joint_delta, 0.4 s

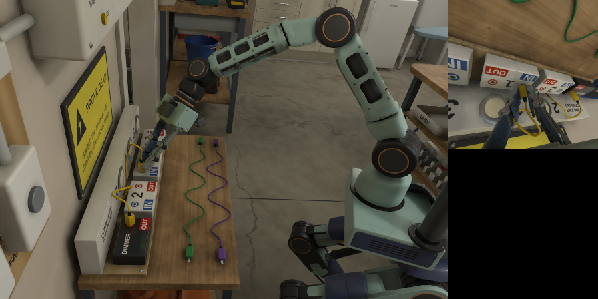R joints 15 37 24 88 32 38 -79, 667 175 71, 33 56 -76, -86 51 0, 17. Torso joints 148. Base. Camera 298 853 645, 18 -80 -57, -95 -29 10

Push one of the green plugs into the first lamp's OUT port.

R506494501505500506498510
